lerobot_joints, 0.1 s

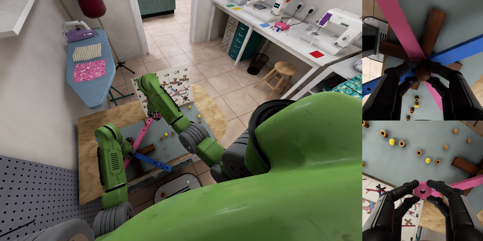R joints -16 -1 68 44 122 145 21, 526 -72 190, -1 -1 -100, -47 88 0, 14, tips 19 -14 146, 18 16 146, -18 16 146, -18 -14 146. L joints -6 -39 74 68 134 129 -21, 407 160 104, 0 -1 -100, 95 32 0, 7, tips 18 12 147, 18 -11 146, -18 -10 145, -18 10 146. Torso joints 693. Base. Camera 94 -28 814, 47 -21 -86, -42 -91 0
{"right_j1.pos": -16.0, "right_j2.pos": -0.9, "right_j3.pos": 67.9, "right_j4.pos": 43.6, "right_j5.pos": 122.2, "right_j6.pos": 144.5, "right_j7.pos": 20.6, "right_grip.pos": 11, "right_thumb_x.pos": 19.1, "right_thumb_y.pos": -14.3, "right_thumb_z.pos": 145.5, "right_index_x.pos": 18.4, "right_index_y.pos": 16.1, "right_index_z.pos": 146.2, "right_middle_x.pos": -18.4, "right_middle_y.pos": 15.6, "right_middle_z.pos": 145.6, "right_ring_x.pos": -18.4, "right_ring_y.pos": -13.6, "right_ring_z.pos": 146.4, "left_j1.pos": -6.3, "left_j2.pos": -38.7, "left_j3.pos": 74.1, "left_j4.pos": 67.8, "left_j5.pos": 134.0, "left_j6.pos": 129.1, "left_j7.pos": -21.2, "left_grip.pos": 6, "left_thumb_x.pos": 18.5, "left_thumb_y.pos": 12.4, "left_thumb_z.pos": 146.5, "left_index_x.pos": 18.4, "left_index_y.pos": -11.1, "left_index_z.pos": 146.3, "left_middle_x.pos": -18.4, "left_middle_y.pos": -9.9, "left_middle_z.pos": 145.2, "left_ring_x.pos": -18.4, "left_ring_y.pos": 10.1, "left_ring_z.pos": 146.3, "t1.pos": 693.5, "forward.pos": 0.0, "left.pos": 0.0, "turn_left.pos": 0.0}

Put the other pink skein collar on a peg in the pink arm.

{"right_j1.pos": -20.8, "right_j2.pos": 10.5, "right_j3.pos": 61.8, "right_j4.pos": 37.2, "right_j5.pos": 124.9, "right_j6.pos": 141.1, "right_j7.pos": 26.0, "right_grip.pos": 0, "right_thumb_x.pos": 18.1, "right_thumb_y.pos": -4.9, "right_thumb_z.pos": 142.6, "right_index_x.pos": 19.4, "right_index_y.pos": 0.1, "right_index_z.pos": 140.2, "right_middle_x.pos": -17.4, "right_middle_y.pos": 2.6, "right_middle_z.pos": 140.7, "right_ring_x.pos": -17.4, "right_ring_y.pos": 2.4, "right_ring_z.pos": 140.4, "left_j1.pos": -6.2, "left_j2.pos": -38.8, "left_j3.pos": 74.2, "left_j4.pos": 67.8, "left_j5.pos": 134.0, "left_j6.pos": 129.3, "left_j7.pos": -21.4, "left_grip.pos": 0, "left_thumb_x.pos": 17.8, "left_thumb_y.pos": 9.6, "left_thumb_z.pos": 145.5, "left_index_x.pos": 20.4, "left_index_y.pos": -5.5, "left_index_z.pos": 144.5, "left_middle_x.pos": -16.4, "left_middle_y.pos": -7.8, "left_middle_z.pos": 144.3, "left_ring_x.pos": -16.4, "left_ring_y.pos": 6.0, "left_ring_z.pos": 145.3, "t1.pos": 692.5, "forward.pos": 0.0, "left.pos": 0.0, "turn_left.pos": 0.0}
